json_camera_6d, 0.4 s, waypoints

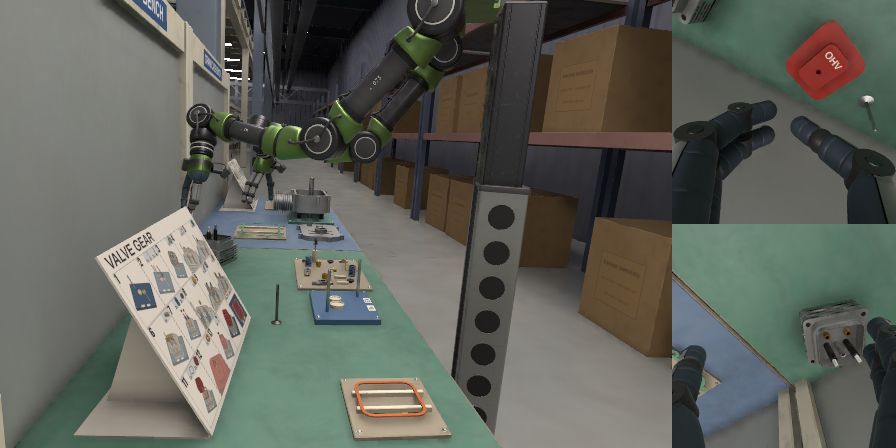R -261 -90 1510, -17 97 19, -39 11 -91, 126, tips 0 -75 146, 12 74 147, -12 74 147. L -398 -45 1197, -33 89 31, 39 43 -81, 11, tips 0 14 144, 12 -14 146, -12 -14 146. Base. Camera 437, 6 -98 -19
{"right": {"position": [-0.261, -0.090, 1.510], "rotation": [0.904, 0.233, -0.359, -0.392, 0.112, -0.913], "gripper": 0.126, "thumb": [0.000, -0.075, 0.146], "index": [0.012, 0.074, 0.147], "middle": [-0.012, 0.074, 0.147]}, "left": {"position": [-0.398, -0.045, 1.197], "rotation": [0.858, 0.144, 0.492, 0.393, 0.432, -0.812], "gripper": 0.011, "thumb": [0.000, 0.014, 0.144], "index": [0.012, -0.014, 0.146], "middle": [-0.012, -0.014, 0.146]}, "base": [0.000, 0.000, 0.000]}

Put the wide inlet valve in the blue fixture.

{"right": {"position": [-0.261, -0.090, 1.510], "rotation": [0.903, 0.234, -0.360, -0.393, 0.112, -0.913], "gripper": 0.126, "thumb": [0.000, -0.075, 0.146], "index": [0.012, 0.074, 0.147], "middle": [-0.012, 0.074, 0.147]}, "left": {"position": [-0.410, -0.037, 1.118], "rotation": [0.987, 0.154, 0.050, 0.009, 0.253, -0.967], "gripper": 0.020, "thumb": [0.000, 0.019, 0.146], "index": [0.012, -0.018, 0.147], "middle": [-0.012, -0.018, 0.147]}, "base": [0.000, 0.000, 0.000]}
